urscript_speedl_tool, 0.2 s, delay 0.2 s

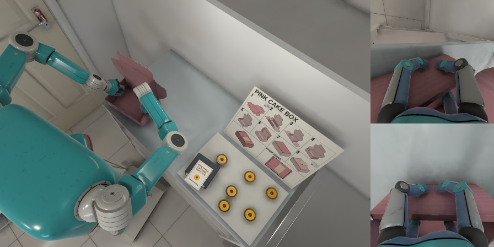R -178 1007 526, 3 100 5, -99 4 -16, 12, tips 0 -18 119, 19 0 119, 0 8 117, -8 0 118. L -356 1004 669, 33 85 41, -20 -36 91, 11, tips 0 18 121, 18 0 121, 0 -6 122, -6 0 121. Base. Camera 1886, 0 91 42, 100 0 0

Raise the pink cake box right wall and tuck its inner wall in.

speedl(in_tool([-0.018, -0.016, -0.013, 0.66, -0.52, -0.08]), a=5) # right
rq_move(170) # right
set_thumb([0.000, -0.013, 0.001]) # right
set_index([0.017, 0.000, 0.008]) # right
set_middle([0.000, 0.032, 0.007]) # right
set_ring([-0.033, 0.000, 0.003]) # right
speedl(in_tool([0.000, 0.000, 0.000, 0.00, 0.00, 0.00]), a=5) # left
rq_move(255) # left
set_thumb([0.000, 0.000, 0.000]) # left
set_index([0.000, 0.000, 0.000]) # left
set_middle([0.000, 0.000, 0.000]) # left
set_ring([0.000, 0.000, 0.000]) # left
set_base([0.000, 0.000, 0.00])
